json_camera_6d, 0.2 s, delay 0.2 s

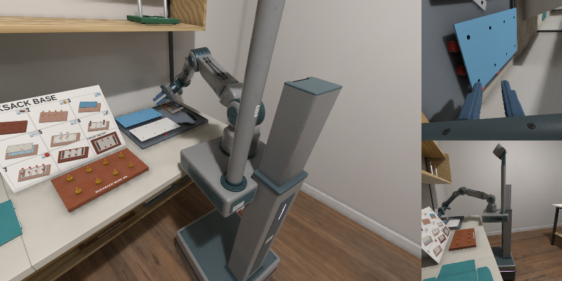R -341 -245 1215, -76 64 -12, -32 -54 -78, 27. Base. Camera 593, 8 -82 -56
{"arm": {"position": [-0.341, -0.245, 1.215], "rotation": [0.564, 0.552, -0.614, -0.324, -0.536, -0.780], "gripper": 0.027}, "base": [0.000, 0.000, 0.000]}

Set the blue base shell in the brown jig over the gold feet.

{"arm": {"position": [-0.342, -0.234, 1.230], "rotation": [0.594, 0.559, -0.578, -0.293, -0.519, -0.803], "gripper": 0.027}, "base": [0.000, 0.000, 0.000]}
